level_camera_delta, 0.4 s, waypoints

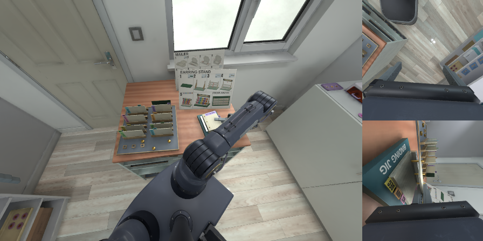R 243 693 475, -97 15 20, -16 -99 -4, 3. L -608 455 18, 0 100 0, -69 0 -72, 110. Base. Head -46 56. Camera 756, 0 83 56, 100 0 0

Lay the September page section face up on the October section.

R499513499503500488497 L500500500500500500500 B500500500 E500500
